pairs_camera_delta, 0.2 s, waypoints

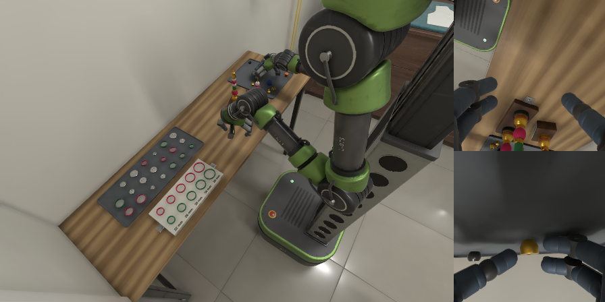R 152 -441 1249, -67 18 72, -32 80 -51, 23, tips 0 -21 130, 12 22 131, -12 18 130. L 37 -84 894, 14 32 94, -97 -16 19, 71, tips 0 45 145, 12 -43 146, -12 -43 147. Base. Camera 1629, -8 -56 -82

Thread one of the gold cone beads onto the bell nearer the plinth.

R: position x=+0 y=-4 z=-6 grip=+1 thumb thumb_x=+0 thumb_y=+1 thumb_z=+0 index index_x=+0 index_y=+1 index_z=+1 middle middle_x=+0 middle_y=+0 middle_z=+0 | L: grip=+1 thumb thumb_x=+0 thumb_y=+0 thumb_z=+0 index index_x=+0 index_y=+0 index_z=+0 middle middle_x=+0 middle_y=+0 middle_z=+0 | base forward=+0 left=+0 turn_left=+0.0
